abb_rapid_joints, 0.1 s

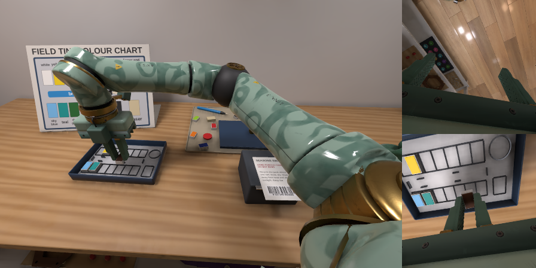R joints 114 29 -85 88 -127 121 65, 589 -138 61, -1 0 -100, -73 -68 1, 18. L joints 149 82 -102 144 163 -128 110, 338 308 105, -2 0 -100, 0 100 0, 110. Torso joints 146. Base. Head -46 37. Camera 221 -62 368, 55 -57 -61, -72 -69 0
T_ROB_R: MoveAbsJ [114.2,29.2,-85.0,88.3,-126.9,121.4,64.7], vmax, fine, tool0;
T_ROB_R: g_MoveTo 17.7;
T_ROB_L: MoveAbsJ [149.2,81.9,-102.2,143.6,163.0,-128.2,110.0], vmax, fine, tool0;
T_ROB_L: g_MoveTo 110.0;
Set_torso [145.5];
Set_base [0.0,0.0,0.0];
Set_head [-46.3,37.5];

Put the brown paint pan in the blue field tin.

T_ROB_R: MoveAbsJ [113.2,26.4,-84.9,85.2,-128.1,120.4,67.7], vmax, fine, tool0;
T_ROB_R: g_MoveTo 0.0;
T_ROB_L: MoveAbsJ [149.2,82.0,-102.1,143.6,163.0,-128.1,109.9], vmax, fine, tool0;
